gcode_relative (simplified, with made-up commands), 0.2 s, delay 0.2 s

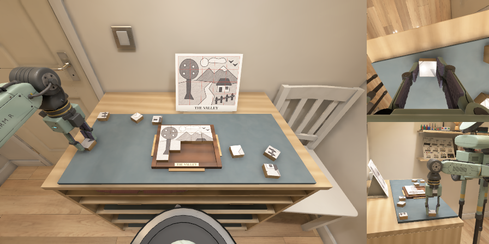R 566 366 41, 0 0 -100, 98 -22 0, 39. Base. Head 0 45. Camera 237 0 467, 71 0 -70, 0 -100 0

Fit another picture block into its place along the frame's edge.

G91 G1 X-2.6 Y-13.9 Z18.9 A0.0 B-0.1 C3.9 S30.4
